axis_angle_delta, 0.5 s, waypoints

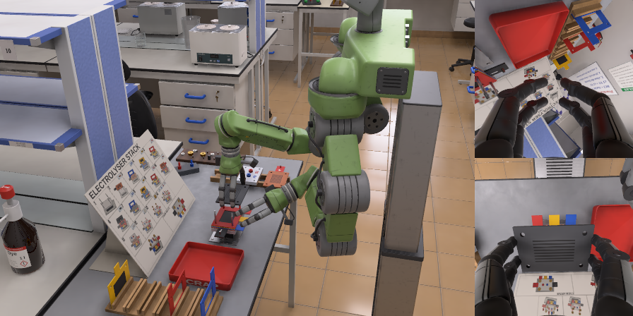R 431 -50 164, -1 -1 -100, -1 100 -1, 114, tips 18 -65 148, 18 65 148, -18 65 148, -18 -64 148. L 357 99 172, 79 50 -35, -25 79 55, 18, tips 19 17 146, 18 -17 147, -18 -17 147, -18 17 147. Base. Camera -21 1324 1076, 26 -84 -48, -96 -28 -4

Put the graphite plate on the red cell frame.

right position: 0.0 0.0 0.0; gripper: 9.9; thumb: 0.0 2.6 0.3; index: 0.0 -4.0 0.2; middle: 0.0 -4.1 0.2; ring: 0.0 4.1 0.2
left position: 1.9 8.7 0.5; rotation: -0.57 -0.09 0.82 39.5; gripper: 1.8; index: 0.0 0.0 0.0; middle: 0.0 0.0 0.0; ring: 0.0 0.0 0.0
base: 0.0 0.0 0.0
